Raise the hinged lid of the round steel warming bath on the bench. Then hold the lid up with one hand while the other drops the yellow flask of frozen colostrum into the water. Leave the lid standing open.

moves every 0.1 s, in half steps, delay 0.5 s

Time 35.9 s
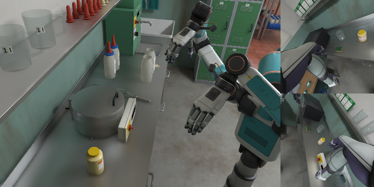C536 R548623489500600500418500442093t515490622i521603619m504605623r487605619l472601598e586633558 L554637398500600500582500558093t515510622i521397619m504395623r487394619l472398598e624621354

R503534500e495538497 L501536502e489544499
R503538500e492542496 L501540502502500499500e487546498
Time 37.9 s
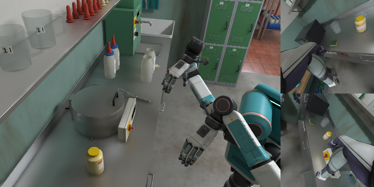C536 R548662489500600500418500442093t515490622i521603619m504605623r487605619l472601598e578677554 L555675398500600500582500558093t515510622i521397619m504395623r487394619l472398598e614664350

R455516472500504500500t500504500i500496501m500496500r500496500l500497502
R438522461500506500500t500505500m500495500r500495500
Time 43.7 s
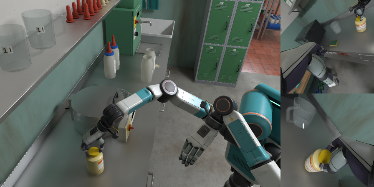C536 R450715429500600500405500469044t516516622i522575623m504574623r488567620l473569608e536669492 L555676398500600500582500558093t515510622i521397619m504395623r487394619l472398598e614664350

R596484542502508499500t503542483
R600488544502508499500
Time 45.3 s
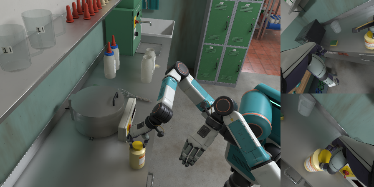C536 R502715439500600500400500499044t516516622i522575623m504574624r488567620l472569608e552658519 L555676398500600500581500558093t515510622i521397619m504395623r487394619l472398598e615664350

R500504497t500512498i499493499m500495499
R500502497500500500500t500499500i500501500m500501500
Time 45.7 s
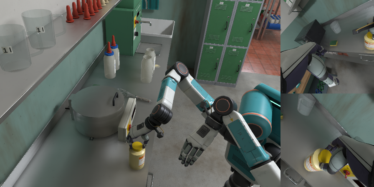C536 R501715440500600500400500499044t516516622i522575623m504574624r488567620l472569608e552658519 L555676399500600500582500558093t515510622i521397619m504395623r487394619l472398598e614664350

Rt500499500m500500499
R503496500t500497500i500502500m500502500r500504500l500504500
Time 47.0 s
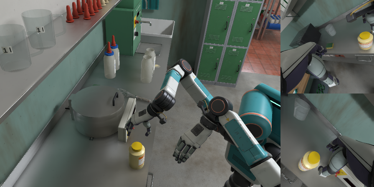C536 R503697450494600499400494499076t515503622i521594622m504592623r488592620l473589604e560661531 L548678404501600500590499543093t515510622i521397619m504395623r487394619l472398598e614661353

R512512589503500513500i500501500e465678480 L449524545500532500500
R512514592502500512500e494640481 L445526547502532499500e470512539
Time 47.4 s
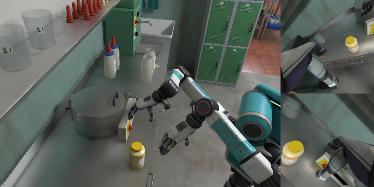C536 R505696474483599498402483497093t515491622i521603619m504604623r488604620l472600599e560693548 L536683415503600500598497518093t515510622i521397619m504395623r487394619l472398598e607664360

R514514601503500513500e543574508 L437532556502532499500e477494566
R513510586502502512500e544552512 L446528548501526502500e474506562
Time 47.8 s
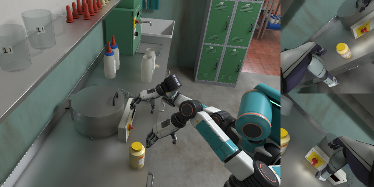C536 R507698491474597497404474496093t515490622i521603619m504605623r488606620l472601599e556722545 L525688424505600499600495495093t515510622i521397619m504395623r487394619l472398598e601668366

R503502519501500502500e511506504
L500498500501500502500
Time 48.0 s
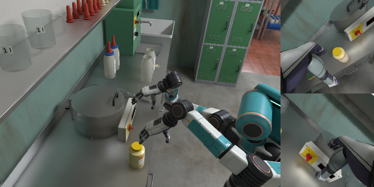C536 R508700503469595497405469496093t515490622i521604619m504605623r488606620l472601599e559733544 L518692430506600499598494482093t515510622i521397619m504395623r487394619l472398598e598667373

L502498499501500502500
hold
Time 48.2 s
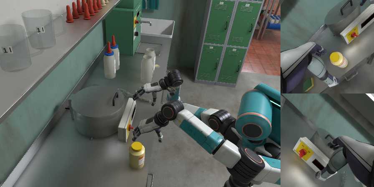C536 R510701514464593497407463496093t515490622i521604619m504605623r488606620l472601599e566741546 L511696437505600498595494470093t515510622i521397619m504395623r487394619l472398598e594668383

L504498502
Rt513509500i501510496m500513497r499510495l498506496 L507498505
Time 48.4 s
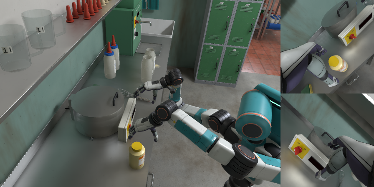C536 R510702518462593497407462496093t515490622i521604619m504605623r488606620l472601599e567742546 L508698439506600498594494467093t515510622i521397619m504395623r487394619l472398598e593669385

R503498500t521512501i502508497m500518494r498510495l496506496 L504498502
R499500496t520525503i502508497m501517494r498510495l496505497 L499500496
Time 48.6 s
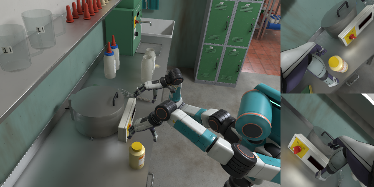C536 R510702518462592498408462496093t515490622i521604619m504605623r488606620l472601599e568742546 L508697439505600499594495466093t515510622i521397619m504395623r487394619l472398598e593670385

R498498494t516536500i502507496m501517492r498512493l496505496 L498498494
R499498496t512539495i501507496m500516490r498512492l497505496
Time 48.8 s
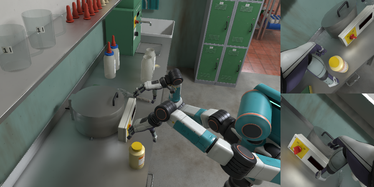C536 R510702518462593498407462496093t515490622i521604619m504605623r488606620l472601599e568742546 L507698439505600499594494466093t515510622i521397619m504395623r487394619l472398598e593669385

Rt508542487i501507495m500516489r499510493l498505496 L503498500
Rt504539484i501507496m500515488r499509493l498505495
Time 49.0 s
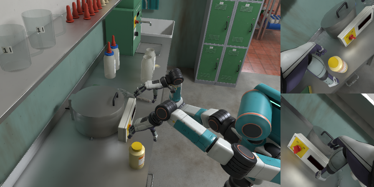C536 R511702519462593498408462496093t517492622i521605618m504607622r488607619l472602598e568742547 L509698440505600499594495466093t515510622i521397619m504395623r487394619l472398598e593669385

Rt501528487i501507495r499509493l498505495 L500500503
Rt499517490i501507495m500507493l498505495
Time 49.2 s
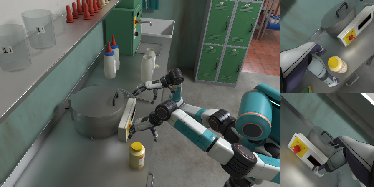C536 R511702519462593498408462496093t533502623i523611616m504621618r486615615l469607595e568742547 L508698440505600499594495466093t515510622i521397619m504395623r487394619l472398598e593669385

Rt502509491i501507495m500506495l499503497 L501498502
Rt509510483i500506495m500504496
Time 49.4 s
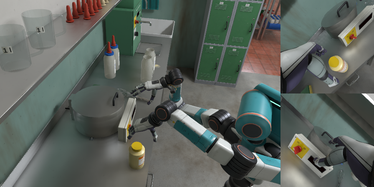C536 R510702518462593498408462496082t541527623i524616613m505630613r485623610l467610593e568742547 L508698439505600499594495467093t515510622i521397619m504395623r487394619l472398598e593669385

Rt510511481i500506494m500503497
R500498500t507510481
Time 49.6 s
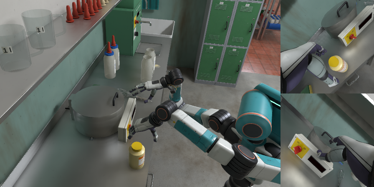C536 R510702518462593498408462496060t545556612i524621610m504642604r484629605l465613590e568742546 L508698439505600499594495467093t515510622i521397619m504395623r487394619l472398598e593670385

Rt503509483 Lt500492500i501490496m500487497r499489495l498494496
Rt500507485 Lt499484501m500484495r498488494l497493496
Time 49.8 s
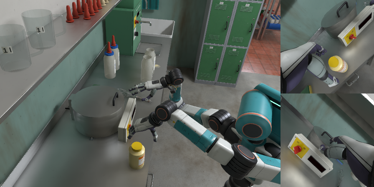C536 R510702518462593498408462496054t545566607i525624608m505645601r484633602l464616587e568742547 L508698439505600499594495466093t515510622i521397619m504395623r487394619l472398598e593670385

Rt497505488 Lt498479503i501490496m500485495r498489494l497493495
Rt495503491 Lt499482502i501492496m500491497r499491494l497495496
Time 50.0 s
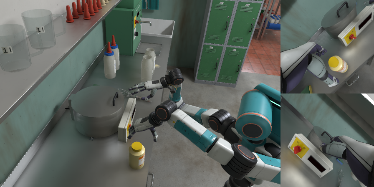C536 R510702518462593498408462496054t548570601i525628605m505649598r484634601l464617586e568742547 L508698439505600499594495466093t515510622i521397619m504395623r487394619l472398598e593670385

Rt496502494 Lt500486501
Lt500493499m500498499
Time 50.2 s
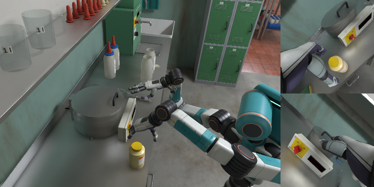C536 R510702518462593498408462496049t555577587i525632602m505650597r484634601l464617586e568742547 L508698439505600499594495466093t515510622i521397619m504395623r487394619l472398598e593670385

Lt500499500i500498499
Rt500501498 Lr500499500
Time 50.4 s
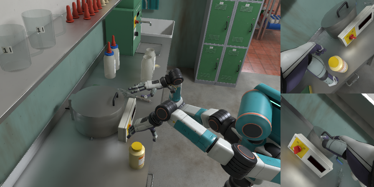C536 R510702518462593498408462496043t556583575i525633601m505650597r484634601l464617586e568742547 L508698439505600499594495466093t515500623i522388616m504383620r486385615l470393595e593670385

Rt500501497 L501500502t500503500
Lt499504500
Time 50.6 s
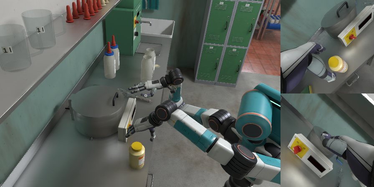C536 R510702518462593498408462496042t553585570i525633601m505650597r484634601l464617586e568742547 L508698439505600499594495466093t514488624i522384613m504377618r486380612l468390593e593670385

Lt499505500
Lt499505500
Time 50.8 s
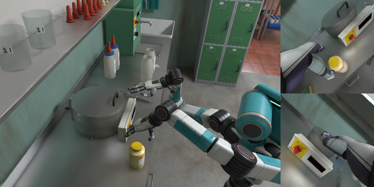C536 R510702518462593498408462496041t552586568i525633601m505650597r484634601l464617586e568742547 L508698439505600499594495466090t514484624i523382612m504376617r486378610l467389592e593670385

Rt499500500 L503498500t499505500
R504504502 L504504499t499505500
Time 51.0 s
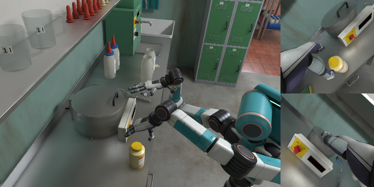C536 R510702518462593498408462496040t552586567i525633601m505650597r484634601l464617586e568742547 L508698439505600499594495466092t514486624i523381612m504377617r486377610l467389592e593670385

R504524502e521522500 L499526496
R500548500500500500500e544538505 L489554493t499504500
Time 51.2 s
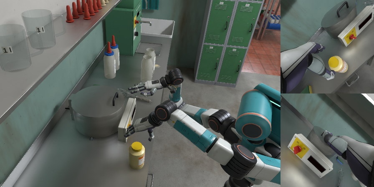C536 R510702518462593498408462496040t552587565i525633601m505650597r484634601l464617586e568742546 L508698439505600499594495466093t513488624i523381612m504376617r486377610l467389592e593670385

R494568500e563546509 L489564496t499503500
R493574501e573544512 L497558500t500503500
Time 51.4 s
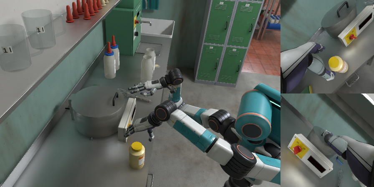C536 R510702518462593498408462496040t552587565i525633601m505650597r484634601l464617586e568742546 L508698439505600499594495466093t513490624i523381612m504376617r486377610l467389592e593670385

R491570502t499499499e573530515 L501544502
R484558500t500500499e564516517 L502530499
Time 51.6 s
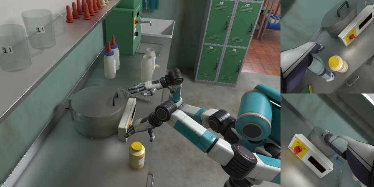C536 R510702518462593498408462496040t551587565i525633601m505650597r484634601l464617586e568742546 L508698439505600499594495467093t512493624i523381612m504376617r486377610l467389592e593670384

R478540495t502500500e535504510 L500516494
R476518497
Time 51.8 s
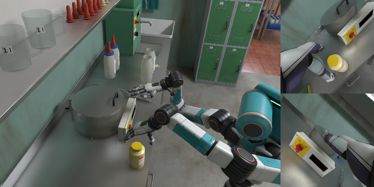C536 R510709518462593498408462495040t551587565i525633601m505650597r484635601l464617586e576749547 L507706438505600499594494466093t512495624i523381612m504376617r486377610l467389592e592674381

R477504498 L500498497
R480496498
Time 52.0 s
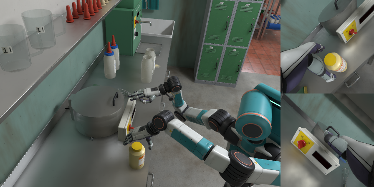C536 R509716518462593498407462496040t551587565i525633601m505650597r484635601l464617586e581751548 L507711438505600498594494466093t512497624i523381612m504376617r486377610l467389592e592675381

R487486498500500503500
R493476501500500506500m500501498 L503498503
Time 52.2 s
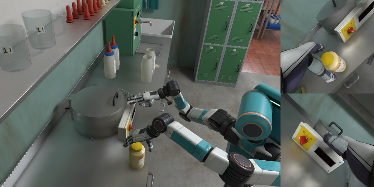C536 R507724518462593498407462496040t550587564i525633601m505650597r484635601l464617586e589753550 L507715438505600499594494466093t512497624i523381612m504376617r486377610l467389592e591677379

R493470501500500506500m500505493 L500500503
R492466499499500508500m500505493
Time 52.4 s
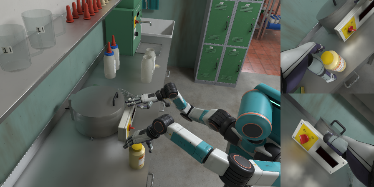C536 R505725518462593498408462496039t552587565i525633601m505650597r484635601l464617586e589753551 L507715438505600499594495466093t512498624i523381612m504376617r486377610l467389592e591677379

R489462499499500511500m499505493
R487462500500500513500m499506491
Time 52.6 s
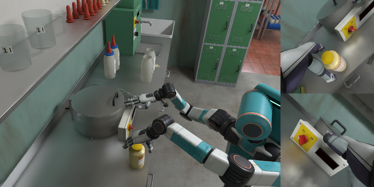C536 R503725518462592498408462496039t552587565i525633601m504649599r484635601l464617586e587752551 L507715437505600499594495466093t512498624i523381612m504376617r486377610l467389592e591677379

R483460499500500516500m499508489
R477456498498500520500
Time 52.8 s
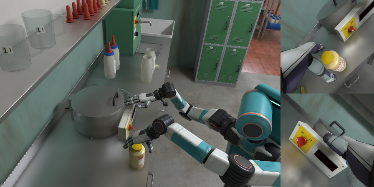C536 R502723518460592498408460496037t552587565i525633601m505645602r484635601l464617586e587751551 L507715438505600499594495466093t512498624i523381612m504376617r486377610l467389592e591677379

R470452499500500521500m501502498
R462446501500500521500m501496506 L502498499
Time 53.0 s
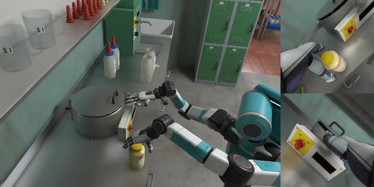C536 R501719518457590497410457496038t552587565i525633601m505648599r484635601l464617586e584749551 L507715438505600499594495466093t512498624i523381612m504376617r486377610l467389592e591677379

R451440507499504514500m502496506
R442436515501506507500m502495506
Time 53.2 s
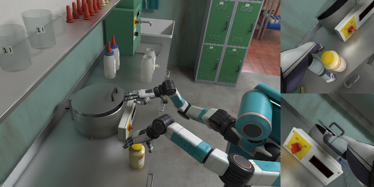C536 R499715518454589497411454496039t553587565i525633601m504648598r484635601l464617586e583749551 L507715438505600499594495466093t512498624i523381612m504376617r486377610l467389592e591677379

R435438519501508504500m501497504
R429440521500510506500m499500500 L500500500
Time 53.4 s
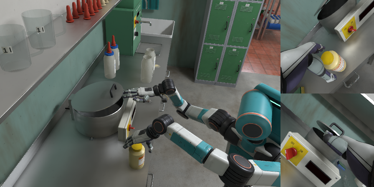C536 R497711517448585497415447496040t552587565i525633601m503652593r484635601l464617586e582748551 L507715438505600499594495466093t512498624i523381612m504376617r486377610l467389592e591677379

R426442524500510506500m497506494
R423444526500510506500m495510487
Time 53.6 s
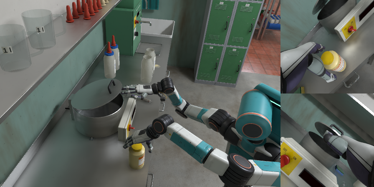C536 R491703518440580497420440497039t552587565i525633601m505648598r484635601l464617586e577743551 L507715438505600499594495466093t512498624i523381612m504376617r486377610l467389592e591677379

R424448531500510506500m494507491 L503498503
R425452532501510507500m494505493
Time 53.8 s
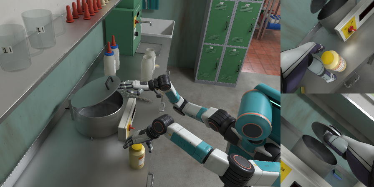C536 R483696519439579499421439498037t552587565i525633601m506644603r484635601l464617586e572735552 L507715437505600499594495466093t512498624i523381612m504376617r486377610l467389592e591677379

R422458532501510507500m496507489
R418466530500510506500m500508489 L503498500
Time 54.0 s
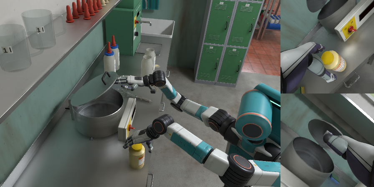C536 R475690522438578501422438502035t552587565i525633601m506642606r484635601l464617586e567728552 L506715437505600499594495466093t512498624i523381612m504376617r486377610l467389592e591677379

R413476527501510504500m505505493 L499500496
R410482527502510506500m509497504 L498500494
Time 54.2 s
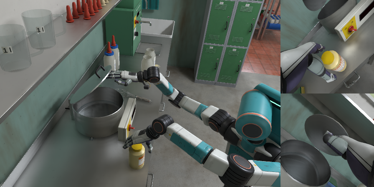C536 R468685524437578502423437504037t552587565i525633601m505646602r484635601l464617586e565724551 L506715437505600499594495466093t512498624i523381612m504376617r486377610l467389592e591677379

R410492529501510507500m510496507
R412500530500510506500m503495508
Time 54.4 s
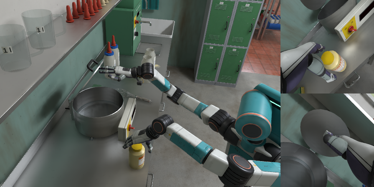C536 R458679529435576506424435507039t553587565i525633601m501649597r484635601l464617586e561712550 L507715438505600499594495466093t512498624i523381612m504376617r486377610l467389592e591677379

R421508530501510504500m497497505
R432514528501510504500m493497504
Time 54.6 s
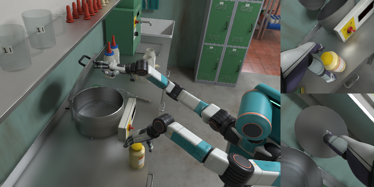C536 R448675533434575508426434510042t552587565i525633601m501655589r484635601l464617586e558704548 L507715438505600499594495466093t512498624i523381612m504376617r486377610l467389592e591677379

R444514524501508504500m490500500 L501500502
R455514518501506504500m496500499
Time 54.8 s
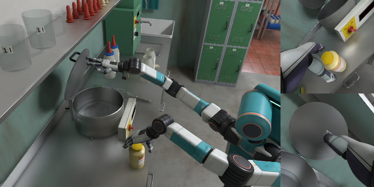C536 R440674535434574511427433512042t552587565i525633601m505655589r484635601l464617586e557700546 L506715438505600499594495466093t512498624i523381612m504376617r486377610l467389592e591677379

R468512512500504503500m500500499
R478510508m504500500 L502498499
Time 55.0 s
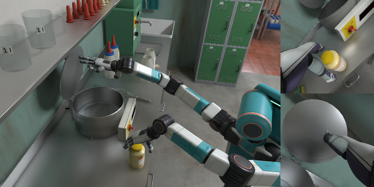C536 R430673538433573513429431514040t552587565i525633601m510652594r484635601l464617586e553692541 L507715437505600499594495467093t512498624i523381612m504376617r486377610l467389592e591677379

R491504505500502500500
R494506502m504499501
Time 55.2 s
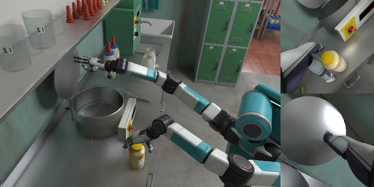C536 R423675541432572516430430517039t552587565i525633601m506650597r484635601l464617586e549686536 L506715438505600499594495466093t512498624i523381612m504376617r486377610l467389592e591677379

Rm504499501
Rm504499501
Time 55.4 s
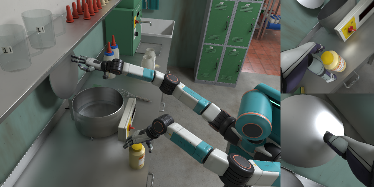C536 R417676544431571518432429518039t552587565i525633601m501650597r484635601l464617586e544683528 L507715438505600499594495466093t512498624i523381612m504376617r486377610l467389592e591677379

Rm504497504
Rm503496505 L496502501
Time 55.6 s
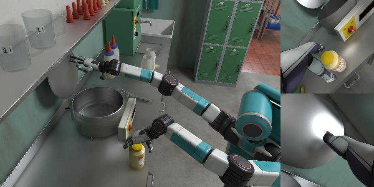C536 R415676545430569519433428518039t552587565i525633601m503650597r484635601l464617586e543683526 L507715438505600499594495466093t512498624i523381612m504376617r486377610l467389592e591677379

Rm502495506
Rm501497503 L493502501
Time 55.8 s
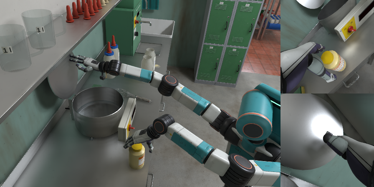C536 R415676545430568519434427519039t552587565i525633601m504650597r484635601l464617586e543683526 L507715438505600499594495466093t512498624i523381612m504376617r486377610l467389592e591677379

Rm500499501 L494502500
Rm500501499
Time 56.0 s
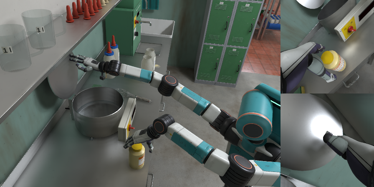C536 R415676545429568519435426519039t552587565i525633601m505649597r484635601l464617586e543684526 L507715438505600499594495466093t512498624i523381612m504376617r486377610l467389592e591677379

Rm500502498
Rm500502497 Lt500504500m500502501
